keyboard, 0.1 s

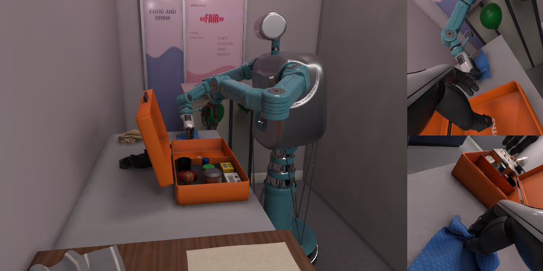R -70 520 1479, 0 100 0, 14 0 -99, 2, tips 16 35 125, 22 50 126, 4 52 125. L 32 377 1292, 0 100 0, 47 0 -88, 55, tips 15 -12 125, 21 -82 126, 4 -82 126. Base. Camera 1340, 0 31 95, 100 0 0

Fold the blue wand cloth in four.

R> d1 s1 x2 thumb -1 -5 2 index 1 6 3 middle 0 5 1 L> x1
